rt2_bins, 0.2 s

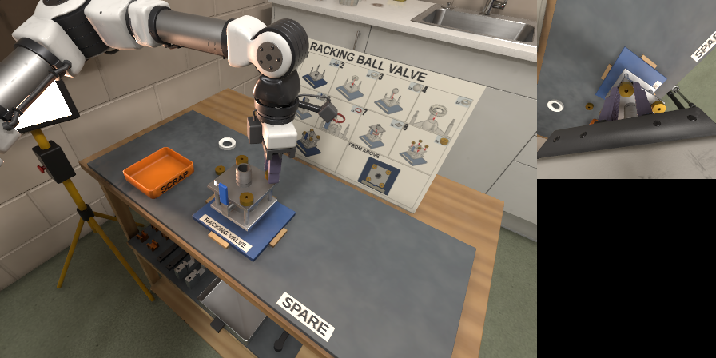R 627 -294 143, 0 0 -100, -76 -64 1, 25. Camera 263 -472 504, 65 33 -69, 49 -87 5

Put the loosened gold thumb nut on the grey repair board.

0 128 128 128 128 128 154 211
